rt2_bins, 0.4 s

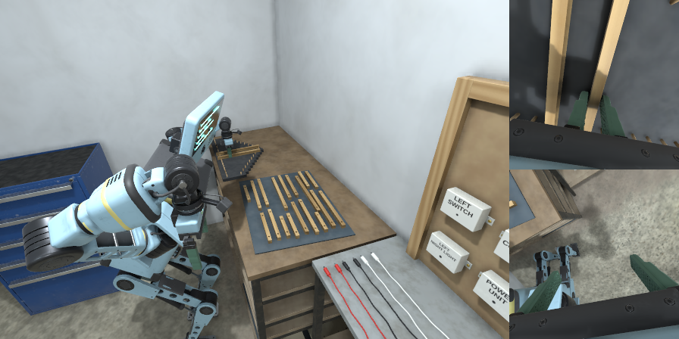R 272 -418 284, 0 0 -100, 0 -100 0, 110. L 269 584 34, 0 0 -100, 22 -98 0, 21. Base. Camera 429 -890 759, -1 87 -50, 100 -4 -8

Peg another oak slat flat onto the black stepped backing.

0 128 128 128 128 128 128 0 141 108 155 128 128 105 207 128 128 128
